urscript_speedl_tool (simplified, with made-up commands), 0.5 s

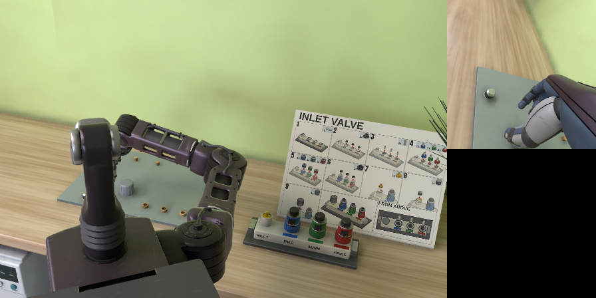R -275 772 1147, 0 100 -1, -60 1 80, 20, tips 13 17 104, 13 62 105, 5 36 62, -8 34 55, -18 33 50. Base. Camera 877, 2 51 86, 100 -5 0

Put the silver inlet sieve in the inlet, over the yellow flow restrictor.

speedl(in_tool([0.075, 0.094, 0.066, 0.00, 0.00, -0.24]), a=5)
rq_move(191)
set_thumb([0.000, 0.000, 0.000])
set_index([0.000, 0.000, 0.000])
set_middle([0.000, 0.000, 0.000])
set_ring([0.000, 0.000, 0.000])
set_little([0.000, 0.000, 0.000])
set_base([0.000, 0.000, 0.000])
